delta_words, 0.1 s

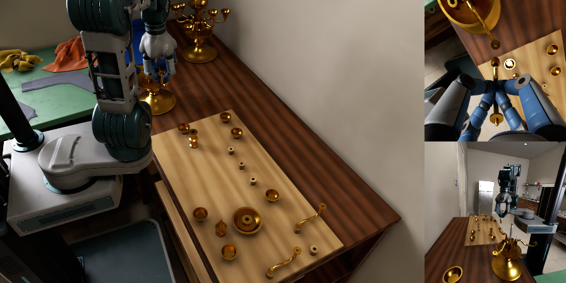R -165 611 870, -1 100 -3, 73 -2 -69, 2, tips 0 -10 154, 11 0 155, 0 11 155, -9 0 155. Base. Camera 853, -1 72 69, 100 1 0

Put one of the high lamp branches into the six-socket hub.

R left 39 up 12 away 38 cw 10 close 2t500523483i464500469m500464470r538500467 B500500500
